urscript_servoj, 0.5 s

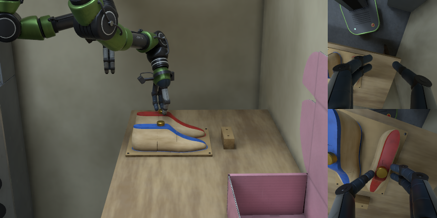R joints -37 24 51 -30 -102 -50, 486 16 111, -1 0 -100, 5 100 0, 34, tips 0 -26 146, 12 26 147, -12 25 147. L joints -11 -17 120 -40 -96 -102, 362 237 225, -1 -1 -100, 28 96 -1, 44, tips 0 31 146, 12 -30 146, -12 -30 147. Torso joints 841. Base. Camera -95 -1433 669, 35 87 -34, 92 -38 -2
servoj([-0.6428, 0.4267, 0.8899, -0.5253, -1.7795, -0.8679]) # right
rq_move(185) # right
set_thumb([0.000, -0.026, 0.146]) # right
set_index([0.012, 0.026, 0.147]) # right
set_middle([-0.012, 0.025, 0.147]) # right
servoj([-0.1923, -0.3042, 2.0883, -0.6907, -1.6786, -1.7807]) # left
rq_move(166) # left
set_thumb([0.000, 0.031, 0.146]) # left
set_index([0.012, -0.030, 0.146]) # left
set_middle([-0.012, -0.030, 0.147]) # left
set_torso([0.841])
set_base([0.000, 0.000, 0.0000])

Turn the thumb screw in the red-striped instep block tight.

servoj([-0.6182, 0.4767, 0.8098, -0.4227, -1.8457, -0.6721]) # right
rq_move(249) # right
set_thumb([0.000, -0.001, 0.137]) # right
set_index([0.012, 0.005, 0.141]) # right
set_middle([-0.012, 0.004, 0.141]) # right
rq_move(165) # left
set_thumb([0.000, 0.032, 0.145]) # left
set_base([0.000, 0.000, 0.0004])
